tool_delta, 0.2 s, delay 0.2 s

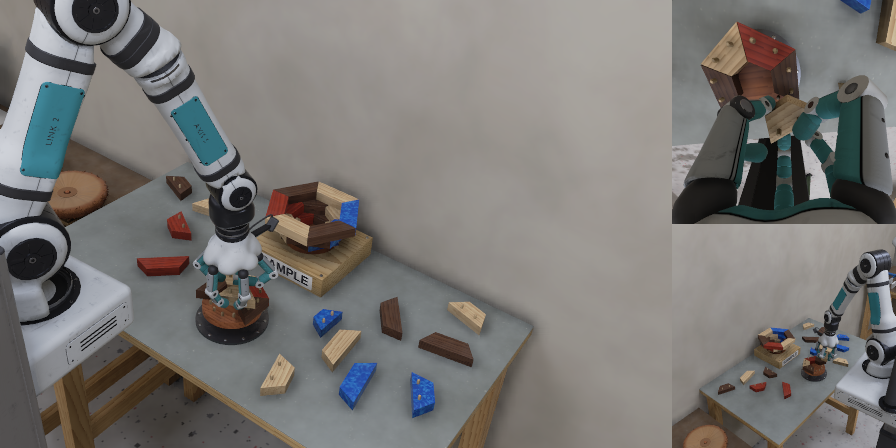R -117 930 1069, 1 100 5, -11 5 -99, 34, tips 0 -31 151, 26 -8 108, 12 18 148, -13 18 148, -25 -9 108. Base. Camera 1048, 5 58 82, 100 -8 0

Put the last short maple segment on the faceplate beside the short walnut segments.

R479505529500499497485t500503499i500500500m499498499r501498499l500500500 B500500500
